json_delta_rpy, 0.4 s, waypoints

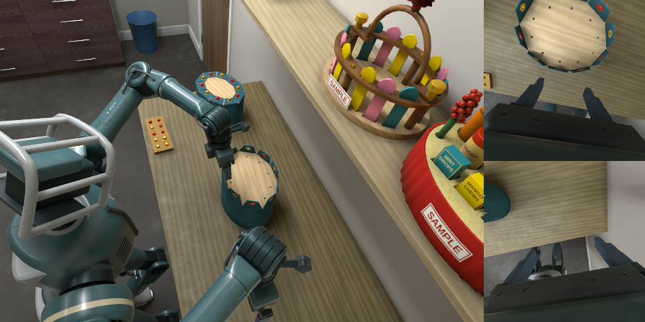R 385 -288 413, 0 0 -100, 0 -100 0, 110. L 459 117 296, 12 0 -99, 0 -100 0, 76. Base. Camera 263 -437 1080, 26 56 -79, 94 -33 7

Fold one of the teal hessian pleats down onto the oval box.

{"left": {"position": {"x": -8.9, "y": 10.6, "z": -23.4}, "rotation": {"roll": 0.0, "pitch": -6.9, "yaw": 0.0}, "grip": 0.21}, "base": {"forward": 0.2, "left": -0.1, "turn_left": 0.0}}
